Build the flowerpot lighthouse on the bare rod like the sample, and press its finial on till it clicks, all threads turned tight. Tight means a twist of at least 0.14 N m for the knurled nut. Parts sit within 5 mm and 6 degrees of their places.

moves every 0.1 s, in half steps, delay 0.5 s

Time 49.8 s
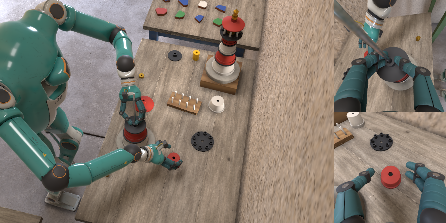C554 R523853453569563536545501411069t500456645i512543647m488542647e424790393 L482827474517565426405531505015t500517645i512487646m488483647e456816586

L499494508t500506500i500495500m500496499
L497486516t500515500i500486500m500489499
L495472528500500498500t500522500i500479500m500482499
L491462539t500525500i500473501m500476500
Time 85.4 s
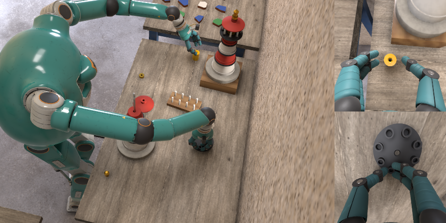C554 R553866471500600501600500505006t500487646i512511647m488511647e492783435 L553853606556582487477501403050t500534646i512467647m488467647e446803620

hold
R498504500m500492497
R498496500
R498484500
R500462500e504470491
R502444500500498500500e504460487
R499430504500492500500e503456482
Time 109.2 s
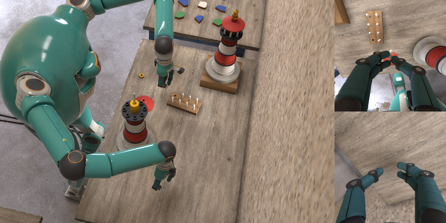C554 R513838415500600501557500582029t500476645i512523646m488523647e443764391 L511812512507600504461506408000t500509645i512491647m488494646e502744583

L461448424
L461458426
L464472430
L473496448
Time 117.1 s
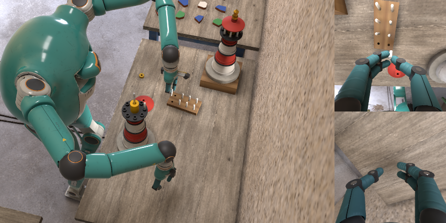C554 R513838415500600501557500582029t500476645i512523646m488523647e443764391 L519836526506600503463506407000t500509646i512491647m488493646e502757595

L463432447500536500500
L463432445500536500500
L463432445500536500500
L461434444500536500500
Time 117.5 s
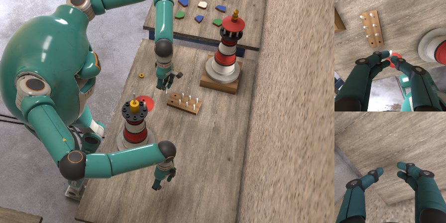C554 R513838415500600501557499582029t500476645i512523646m488523647e443764391 L511819515507600502438505422000t500509646i512491647m488493646e502748589

L460438442500538500500
L460440440500538500500
L459444438500536502500e485470438
L459456438500534500500
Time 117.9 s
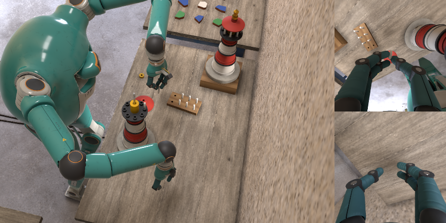C554 R513838415500600501557500582029t500476645i512523646m488523647e443764391 L503804503507600500419506442000t500509646i512491647m488493646e501742579

L466486451500526500500
L477512467500518500500
L491514484
L499506496
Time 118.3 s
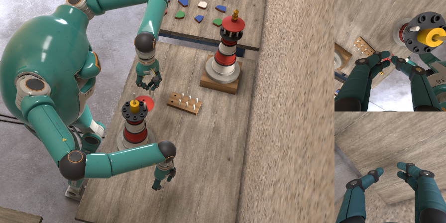C554 R513838415500600500557500582029t500476645i512523646m488523647e443764391 L494791490507600498406506467000t500509646i512491647m488493646e499735566

hold
hold
L500506502496500497500
L499510504492500497500
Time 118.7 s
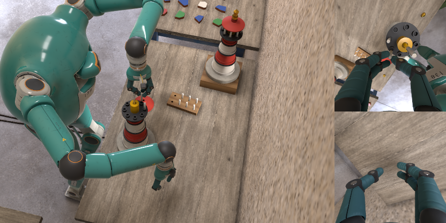C554 R513838415500600501557500582029t500476645i512523646m488523647e443764391 L489791482507600497402506481000t500509646i512491647m488493646e498735558

L499514504492500497500
L500514502
L498514500
L500512498
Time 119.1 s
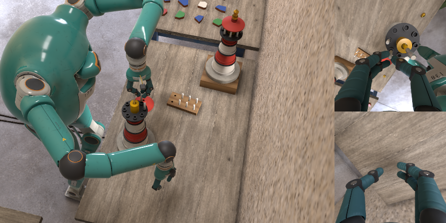C554 R513838415500600501557499582029t500476645i512523646m488523647e443764391 L489791482508600496402507480000t500509646i512491647m488493646e498735559

hold
L500502500
hold
hold
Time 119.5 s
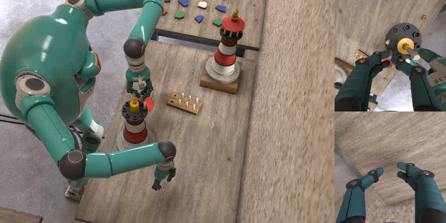C554 R513838415500600501557499582029t500476645i512523646m488523647e443764391 L489794483509599493402508480000t500509646i512491647m488493646e499737561

L500502500t500499500
Li500501500
L500502500t500501500i500499500m500499500
L500498500t500502500i500498500m500497500
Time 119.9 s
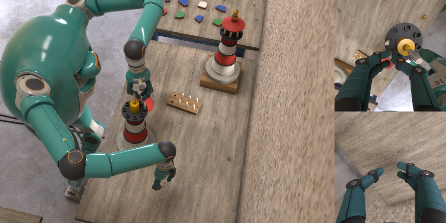C554 R513838415500600501557499582029t500476645i512523646m488523647e443764391 L489795483509599493402507480000t500509646i512491647m488493646e499737561

L500488500t500504500i500496500m500496500
L500474500t500505500i500495500m500495500
L500460500t500506499i500493499m500492500
L499456504i500495499
L501468527502496500500
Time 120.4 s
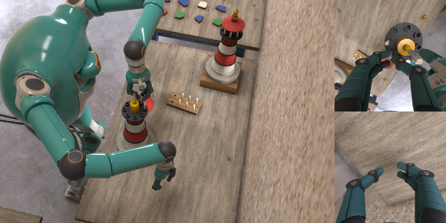C554 R513838415500600501557500582029t500476645i512523646m488523647e443764391 L489795483509599493402507480002t500510646i512490648m488493646e499737561

L505486552502492502500i500499500
L513518574500486502500
L521544585500482500500e509516583
L527558586502482500500e507522583
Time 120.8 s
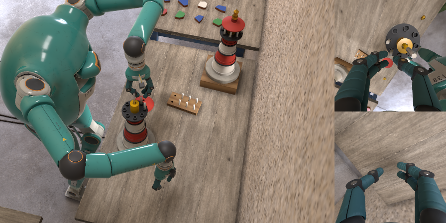C554 R513838415500600501557499582029t500476645i512523646m488523647e443764391 L489789483509599493402508480013t500516646i512485647m488487646e498734561

L532562581502482500500e504530578
L537568574502482502500e501536571
L542568569502482502500
L547574564502482502500
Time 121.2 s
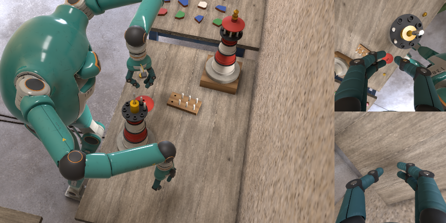C554 R513838415500600501557499582029t500476645i512523646m488523647e443764391 L491789495509599494404507473017t500518645i512483647m488483646e499735575

L550572560502480500500
L553572554502480500500
L556574551502482500500
L561576546502482500500
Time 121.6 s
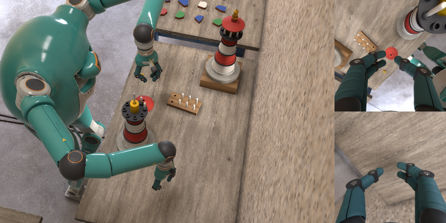C554 R513838415500600501557499582029t500476645i512523646m488523647e443764391 L498803512509600496409506460017t500518645i512483647m488483646e499742591

L564576540500482500500
L565578536500482500500e503536509
L564578530502482500500e504534499
L559578523502482500500
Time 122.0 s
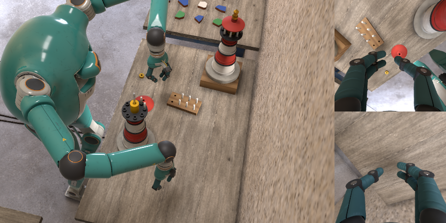C554 R513838415500600501557499582029t500476645i512523646m488523647e443764391 L510819525508600498415506447017t500518645i512483647m488483646e499751601

L554574518500484500500
L539568511500488500500
L521550506500492498500
L508526501
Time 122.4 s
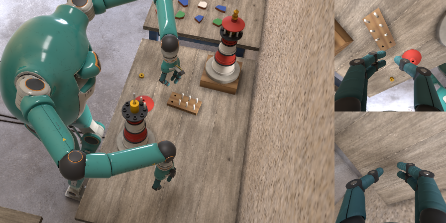C554 R513838415500600501557500582029t500476645i512523646m488523647e443765391 L523836534507600500423506436017t500518645i512483647m488483646e499760603

L502508500
hold
hold
L500514498t500497500i500504500m500503500
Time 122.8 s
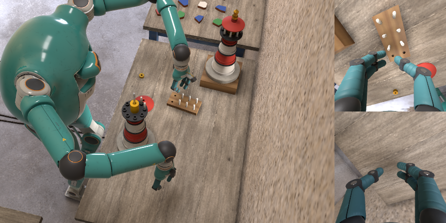C554 R513838415500600501557500582029t500476645i512523646m488523647e443764391 L533851537506600502430505428017t500518645i512483647m488483646e500768601

L502526498t500499500i500502500m500501500
L500526500t500498500i500503500m500502500
L500516500
L500508500t500499500
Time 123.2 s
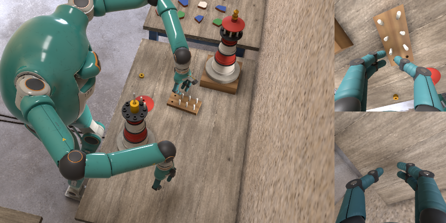C554 R513838415500600501557499582029t500476645i512523646m488523647e443764391 L534853537507600502431506428017t500518645i512483647m488483646e500769601

Li500501500
Lt500499500i500502500m500501500
hold
Lt500499500
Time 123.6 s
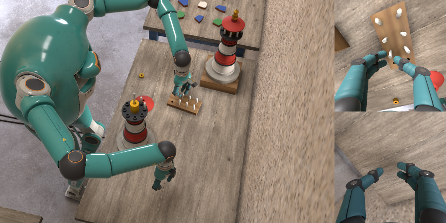C554 R513838415500600501557500582029t500476645i512523646m488523647e443764391 L534858537507600502431506428013t500516645i512486647m488485646e501772600

Lt500500501i500499500
Lt500497501i500504500m500503501
Lt500496500i500505500m500504500
L500500502t500495500m500505500
Lt500495500i500505500m500506500
Lt500499500i500501500m500505500
L500496500t500501500m500505500
L500492500t500497498i500504498m500501499
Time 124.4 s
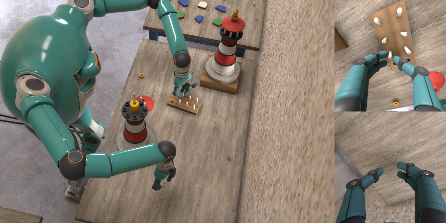C554 R513838415500600501557499582029t500476645i512523646m488523647e443764391 L534859537507600502431506428008t500513646i512488647m488487647e501772600

L500482500
L500472500t500495499
L500454500
L498442498t500497499
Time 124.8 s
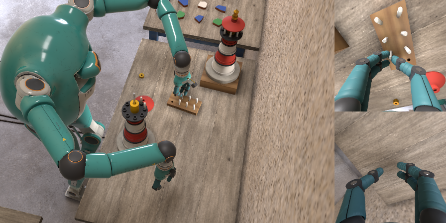C554 R513838415500600501557499582029t500476645i512523646m488523647e443764391 L534858537507600502431506428001t500510646i512491648m488493647e501772600

L490434490
L479428480
L468426466e502458490
L457426458500500502500e503456482
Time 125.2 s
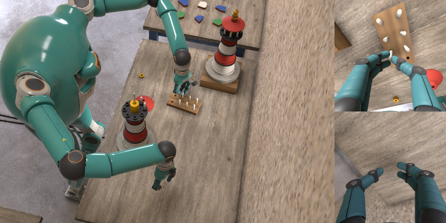C554 R513838415500600501557499582029t500476645i512523646m488523647e443764391 L534854537507600502431506428000t500510646i512491647m488494646e500768601

L452428451
L450428448
L448434448500500500500
L447434446
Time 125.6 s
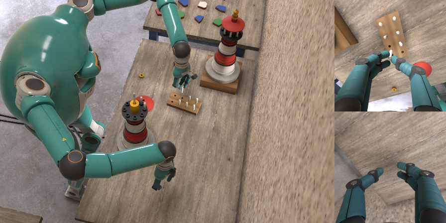C554 R513838415500600501557500582029t500476645i512523646m488523647e443764391 L531839534507600501431506428000t500509645i512491647m488494646e500760601

L445436445
L445436445
L443438443
L443440443
